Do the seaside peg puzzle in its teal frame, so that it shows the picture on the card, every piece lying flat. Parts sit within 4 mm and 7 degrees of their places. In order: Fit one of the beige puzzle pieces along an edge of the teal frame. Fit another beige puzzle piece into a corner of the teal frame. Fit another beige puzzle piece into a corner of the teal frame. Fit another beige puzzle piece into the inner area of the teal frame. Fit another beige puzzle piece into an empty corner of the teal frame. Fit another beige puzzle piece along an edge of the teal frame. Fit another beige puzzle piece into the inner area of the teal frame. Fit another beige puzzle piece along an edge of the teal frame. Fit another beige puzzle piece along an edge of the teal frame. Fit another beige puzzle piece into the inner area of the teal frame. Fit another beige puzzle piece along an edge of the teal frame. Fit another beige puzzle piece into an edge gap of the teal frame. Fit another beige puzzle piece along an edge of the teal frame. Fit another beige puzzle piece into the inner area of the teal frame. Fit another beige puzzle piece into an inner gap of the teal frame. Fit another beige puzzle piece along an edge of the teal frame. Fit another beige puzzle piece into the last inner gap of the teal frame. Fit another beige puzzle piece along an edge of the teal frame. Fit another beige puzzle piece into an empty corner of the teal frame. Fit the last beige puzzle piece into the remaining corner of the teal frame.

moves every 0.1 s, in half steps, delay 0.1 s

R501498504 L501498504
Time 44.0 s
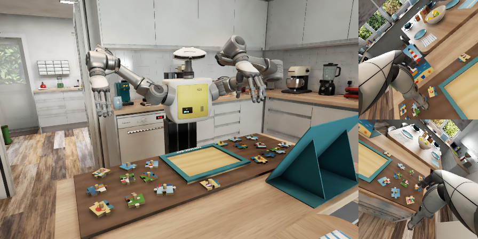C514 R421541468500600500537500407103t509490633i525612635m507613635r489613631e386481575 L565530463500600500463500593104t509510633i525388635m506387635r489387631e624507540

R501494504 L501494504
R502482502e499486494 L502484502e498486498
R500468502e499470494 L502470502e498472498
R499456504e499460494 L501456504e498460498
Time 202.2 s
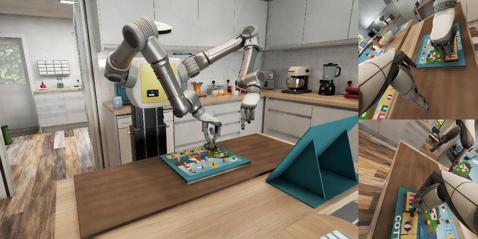C514 R535586491502600499599499510000t516538635i517562636m507547572r489545565e463469458 L576566493499600500546500589074t509510633i516388634m507453580r490456571e601457579

Rt499508497
Rt499507497
Rt499507498
Rt499507498
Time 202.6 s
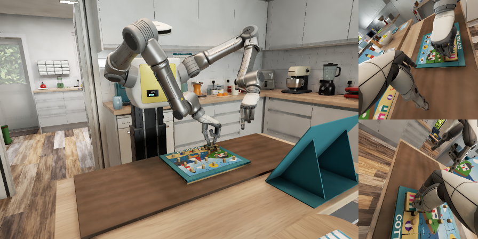C514 R535587491502600499599498510000t516538635i517561636m507547572r489545565e463470458 L576566493500600500546500589074t509510633i516388634m507453580r490456571e602458580

Rt499508498
Rt499508498
R496498501t499508498 L494500500
R494498500t499508498 L492500500
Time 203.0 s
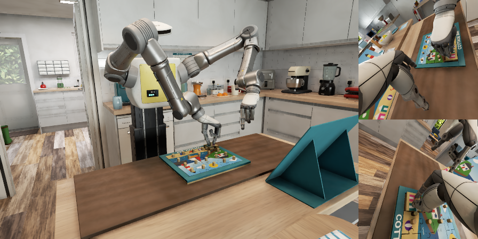C514 R535587491502600499599498510000t516538635i517561636m507547572r489545565e463470458 L576566493500600500546500589074t509510633i516388634m507453580r490456571e602459580

Rt499508498
Rt499508498
Rt499508498
Rt499508498
R498500501t499508498
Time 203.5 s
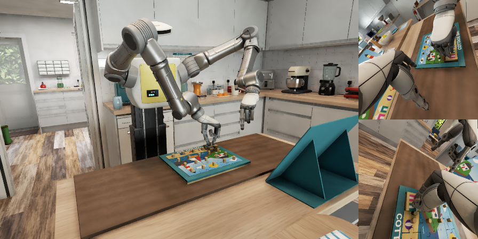C514 R535587491502600499599498510000t516538635i517561636m507547572r489545565e462470458 L575567493500600500546500589074t509510633i516388634m507453580r490456571e603459580

R499500502502502501500t499508498
R499502504t499508498
R499504504t499508498
R498504501t499508498
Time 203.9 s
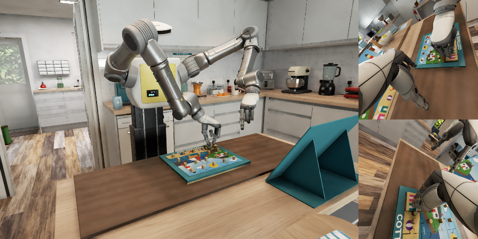C514 R535588492501600500600499509000t516538635i517561636m507547572r489545565e463471458 L575567493500600500546500589074t509510633i516388634m507453580r490456571e603459580

R496502499t499508498
Rt499508498
R498498499t499508498
Rt499507498
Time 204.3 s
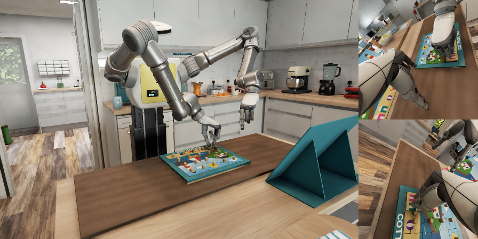C514 R535588491501600500600499509000t516538635i517561636m507547572r489545565e463471458 L575567493500600500546500589074t509510633i516388634m507453580r490456571e603459580

R499498502t499508498
R499500504t499508498
R497500503t499508498
Rt499508498
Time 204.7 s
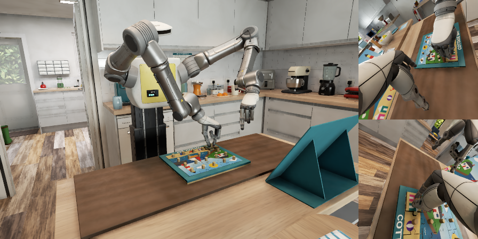C514 R535589492501600500600499509000t516538635i517561636m507547572r489545565e463472458 L575567493500600500546500589074t509510633i516388634m507453580r490456571e603459580

R496502501t499508498
Rt499508497
R498502499t499508497
Rt499508498
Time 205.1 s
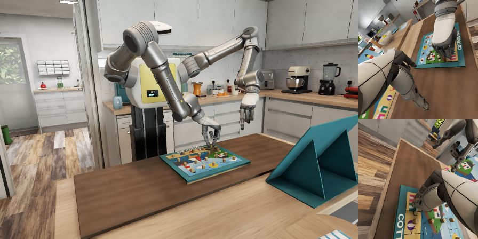C514 R535589491501600500600499509000t516538635i517561636m507547572r489545565e463472458 L575567493500600500546500589074t509510633i516388634m507453580r490456571e603459580

R498498501t499507498
Rt499507498
Rt499508498
Rt499507498i501493498
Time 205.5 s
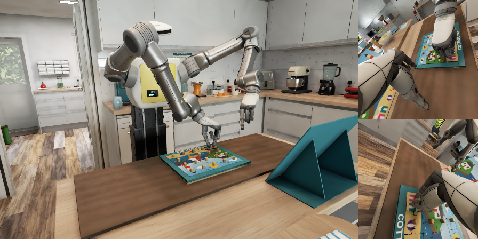C514 R535589491501600500600499509000t516538635i517561636m507547572r489545565e463472458 L575567493500600500546500589074t509510633i516388634m507453580r490456571e603459580

R498502501t500503499i501497499
R498508501501500502500t500499500i500501500
R498508499
R498506499t500499500
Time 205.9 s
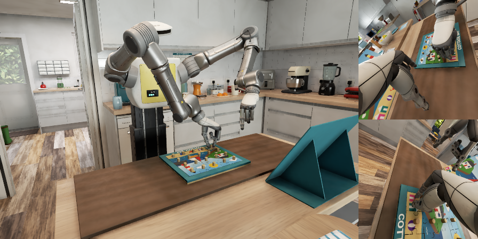C514 R535591491500600501600500509002t516537635i517563636m507547572r489545565e463473457 L575567493500600500546500589074t509510633i516388634m507453580r490456571e603459580

R498498501t500499500i500501500e505500503
R495492503t500498500i500503500
R497490503t499495499i499507499m500500502r500500501
R498490501t499494499i499507499r500499504
